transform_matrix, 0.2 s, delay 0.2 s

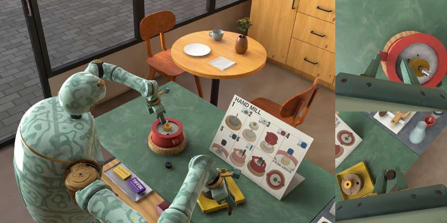R 579 -339 990, 54 -12 -83, -20 -98 1, 21. L 509 330 865, 27 5 -96, 19 -98 0, 49. Base. Camera 115 -1107 2034, 23 77 -60, 96 -29 0
right matrix: 0.818 -0.202 0.539 0.579 -0.165 -0.979 -0.117 -0.339 0.551 0.007 -0.834 0.990; gripper: 0.021
left matrix: 0.944 0.192 0.267 0.509 0.185 -0.981 0.050 0.330 0.272 0.002 -0.962 0.865; gripper: 0.049
base: 0.000 0.000 0.000

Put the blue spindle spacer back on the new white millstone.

right gripper: 0.000
left matrix: 0.944 0.192 0.268 0.509 0.185 -0.981 0.049 0.330 0.272 0.003 -0.962 0.879; gripper: 0.050
